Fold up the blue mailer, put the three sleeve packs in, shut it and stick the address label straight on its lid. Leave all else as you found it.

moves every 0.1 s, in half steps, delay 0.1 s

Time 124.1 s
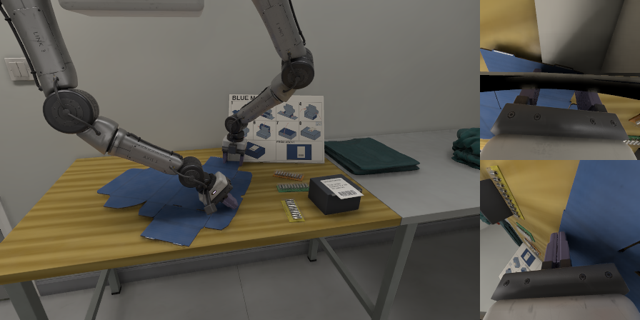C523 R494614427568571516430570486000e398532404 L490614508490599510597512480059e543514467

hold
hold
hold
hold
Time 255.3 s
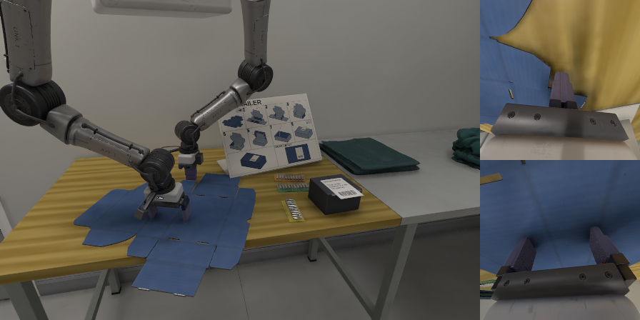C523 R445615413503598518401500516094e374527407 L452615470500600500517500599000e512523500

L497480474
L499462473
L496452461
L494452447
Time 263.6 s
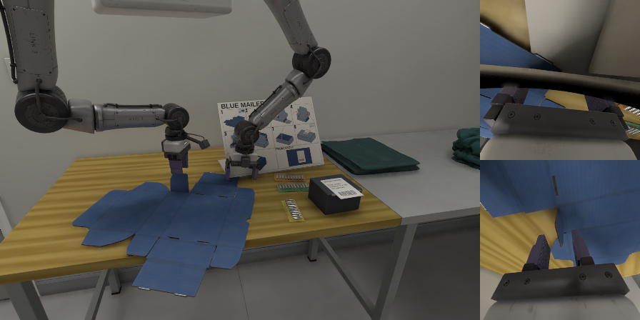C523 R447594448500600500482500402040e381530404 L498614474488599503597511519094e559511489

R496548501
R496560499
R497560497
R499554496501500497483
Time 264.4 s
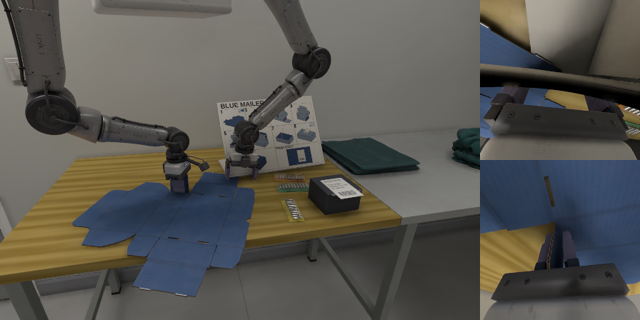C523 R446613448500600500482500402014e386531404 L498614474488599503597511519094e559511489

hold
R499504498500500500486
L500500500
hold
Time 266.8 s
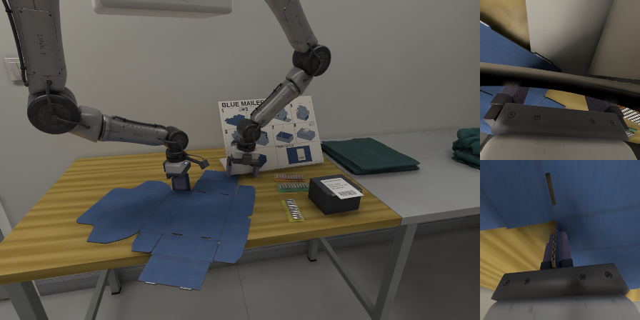C523 R446613452504600503484504401002e386531405 L499614478485599501597514520094e560509492

hold
hold
hold
hold
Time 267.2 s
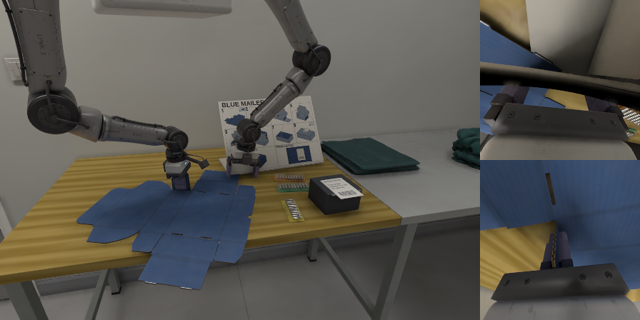C523 R446613452504600503484504401002e386531405 L499614478486599501597514521094e560509492

hold
R474512482 L528504520
R472512480 L531504521
R469512479 L533504522
R467514478 L536504523
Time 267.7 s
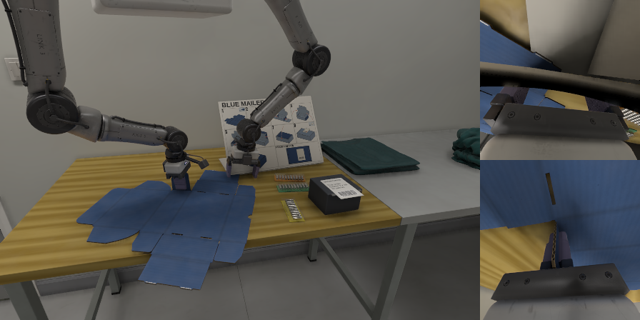C523 R446613452505600504484504401002e386531405 L499614478485599501597514521094e560509492

R464514477 L539506524
R461516476 L539504526
hold
hold
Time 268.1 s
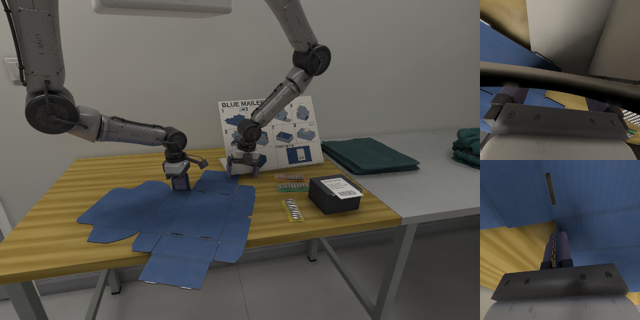C523 R446613452506600505484505401002e386531404 L499614478484599500597515521094e560508492

hold
R463514475
hold
hold
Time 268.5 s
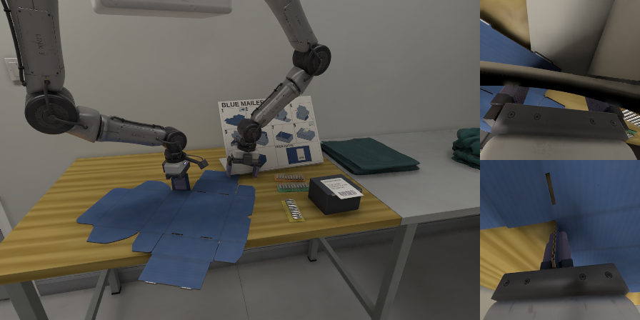C523 R446613452506600505485506401002e386531404 L499614478484599500596516521094e560508492

hold
hold
hold
hold
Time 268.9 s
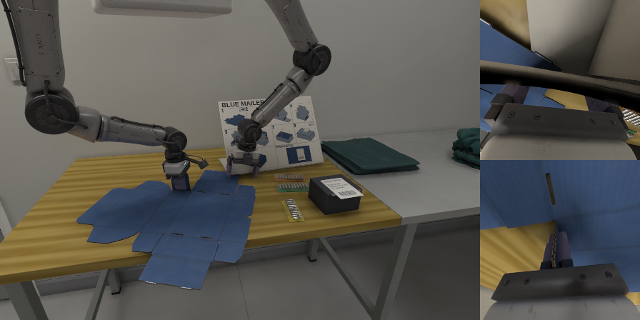C523 R446613452506600505485506401002e386531404 L499614478484599500596516521094e560508492

hold
hold
hold
hold
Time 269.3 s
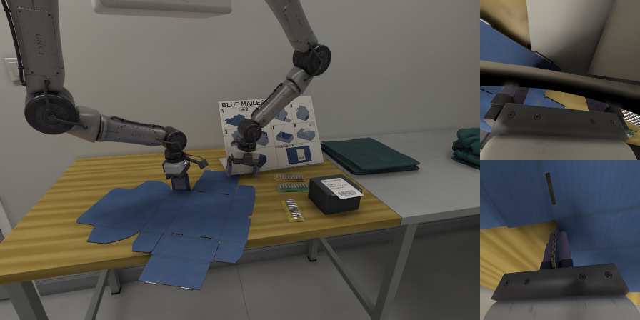C523 R446613452506600505485506401002e386531404 L499614478484599500596516521094e560508492

hold
hold
hold
hold
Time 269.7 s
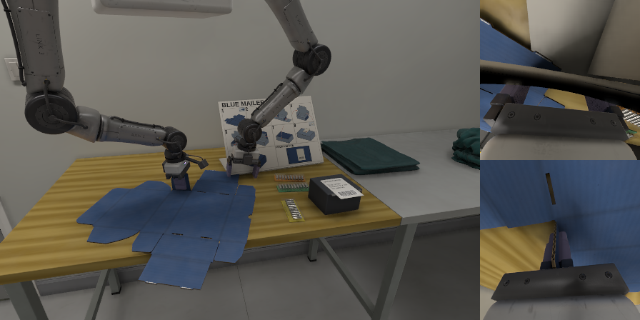C523 R446613452506600505485506401002e386531404 L499614478484599500596516521094e560508492

hold
hold
hold
hold
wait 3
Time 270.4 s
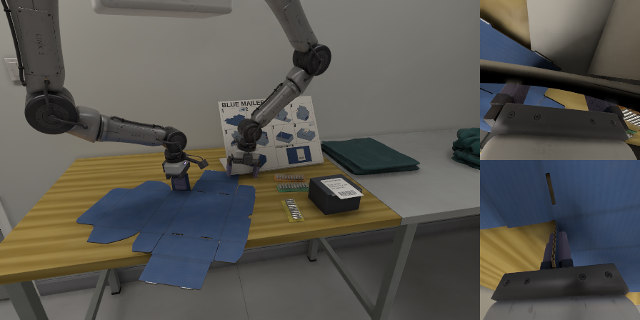C523 R446613452506600505485505401002e386531404 L499614478484599500596516521094e560508492

hold
hold
hold
hold
hold
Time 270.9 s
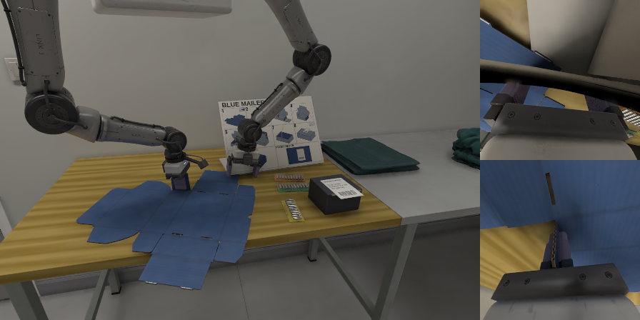C523 R446613452506600505485505401002e386531404 L499614478484599500596516521094e560508492

hold
hold
hold
hold
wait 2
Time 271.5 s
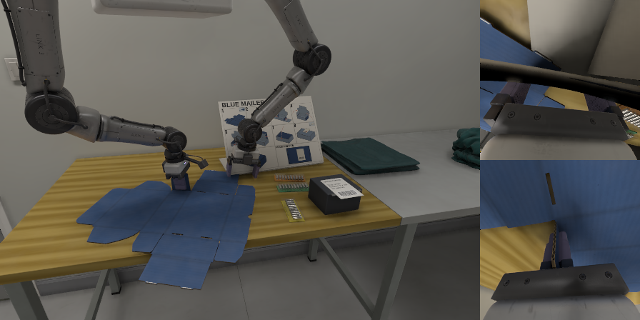C523 R446613452506600505485505401002e386531404 L499614478483599500596516521094e560508492

hold
hold
hold
hold
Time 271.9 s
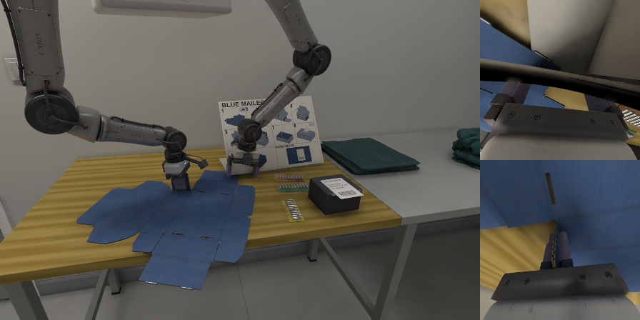C523 R446613452506600505485505401002e386531404 L499614478484599500596516521094e560508492

hold
hold
hold
hold
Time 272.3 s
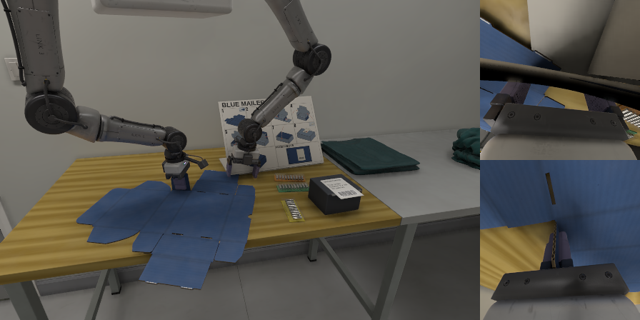C523 R446613452506600505485505401002e386531404 L499614478483599500596516521094e560508492

hold
R463516475488506515500 L541506526507506489500
L542506527
R461516474489506517500 L544506527508506487500
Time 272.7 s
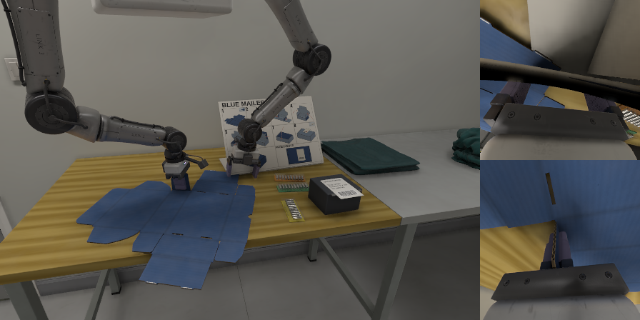C523 R446613452506600504485505401002e386531404 L499614478484599500596516521094e560508492

R460516472487504517500 L544506529
R460514472487504517500 L546508528507508485500
R458516473488506519500
R458516471486504520500 L547506530508508487500
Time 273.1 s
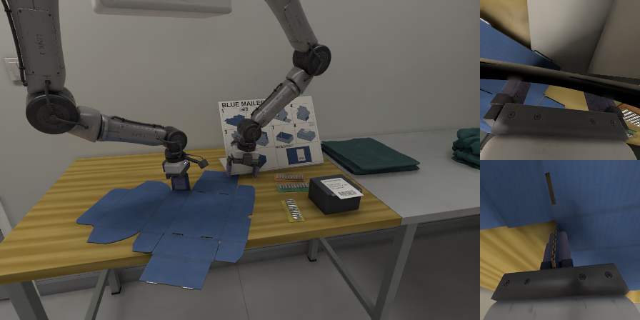C523 R446613452505600503485504401002e386531405 L499614478485599501597515521094e560508492

L549508529509508484500
hold
R456516471
L549508529
